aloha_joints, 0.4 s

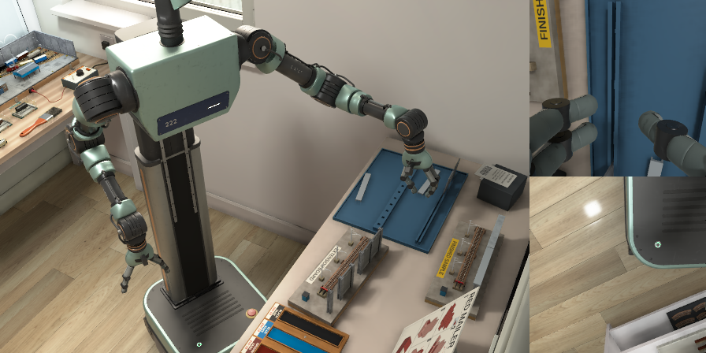R joints -49 1 107 0 -58 -90, 99 -240 670, 0 0 -100, -1 100 0, 126, tips 0 -75 146, 12 74 147, -12 74 147. L joints 12 47 84 42 -83 18, 513 544 916, 24 10 -97, -89 -37 -26, 30, tips 0 24 146, 12 -23 146, -12 -23 147. Torso joints 782. Base. Camera 1397 -608 2139, -64 42 -64, 57 82 -4
[0.202, 0.823, 1.459, 0.731, -1.442, 0.306, 0.23, 0.000, 0.024, 0.146, 0.012, -0.023, 0.146, -0.012, -0.023, 0.147, -0.852, 0.011, 1.860, 0.006, -1.011, -1.575, 1.00, 0.000, -0.075, 0.146, 0.012, 0.074, 0.147, -0.012, 0.074, 0.147, 0.782, 0.000, 0.000, 0.000]

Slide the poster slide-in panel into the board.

[0.271, 0.917, 1.160, 0.846, -1.335, 0.093, 0.23, 0.000, 0.023, 0.146, 0.012, -0.023, 0.146, -0.012, -0.023, 0.147, -0.852, 0.011, 1.860, 0.006, -1.012, -1.575, 1.00, 0.000, -0.075, 0.146, 0.012, 0.074, 0.147, -0.012, 0.074, 0.147, 0.782, 0.000, 0.000, 0.000]
